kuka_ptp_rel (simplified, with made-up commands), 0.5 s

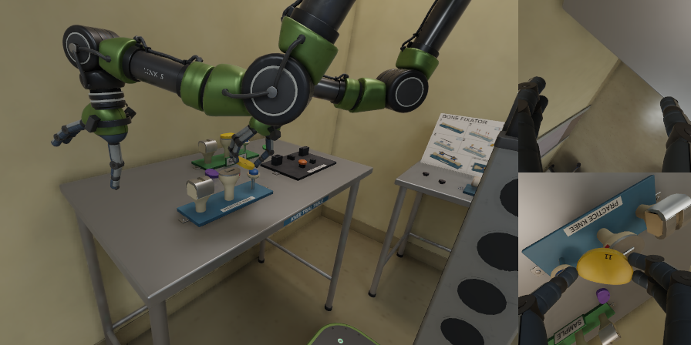R joints -48 14 86 -17 -111 -23, 444 132 982, 31 30 -91, 28 88 38, 59, tips 0 -40 145, 12 34 147, -12 39 147. L joints 28 17 86 0 -109 0, 571 488 1018, 49 27 -83, -73 -40 -56, 126, tips 0 75 145, 12 -74 147, -12 -74 147. Torso joints 808. Base. Camera -66 633 1240, 62 -68 -38, -72 -69 6

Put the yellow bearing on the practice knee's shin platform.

R: PTP_REL {A1 -2.70, A2 15.89, A3 -24.79, A4 -12.31, A5 0.80, A6 -26.40}
R: GRIP(44.6)
L: PTP_REL {A1 -0.04, A2 -0.06, A3 0.13, A4 -0.01, A5 -0.05, A6 0.03}
